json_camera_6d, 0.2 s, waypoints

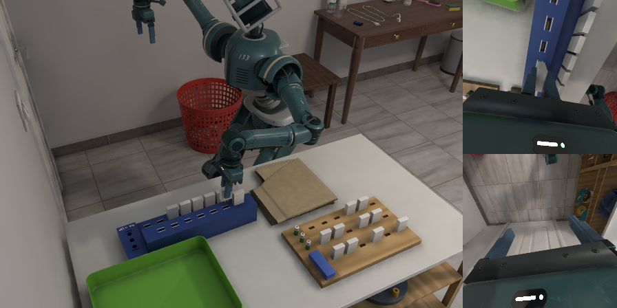R -363 -504 1840, 0 79 61, 57 51 -65, 110. L -19 129 1450, -12 82 56, -45 -55 70, 15. Base. Camera 1141, 0 -79 -61
{"right": {"position": [-0.363, -0.504, 1.840], "rotation": [0.825, -0.342, 0.451, 0.566, 0.505, -0.652], "gripper": 0.110}, "left": {"position": [-0.019, 0.129, 1.450], "rotation": [-0.886, 0.170, -0.431, -0.449, -0.550, 0.705], "gripper": 0.015}, "base": [0.000, 0.000, 0.000]}

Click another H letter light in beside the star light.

{"right": {"position": [-0.363, -0.505, 1.841], "rotation": [0.825, -0.342, 0.451, 0.566, 0.505, -0.652], "gripper": 0.110}, "left": {"position": [-0.018, 0.133, 1.453], "rotation": [-0.886, 0.169, -0.432, -0.448, -0.550, 0.705], "gripper": 0.000}, "base": [0.000, 0.000, -0.001]}
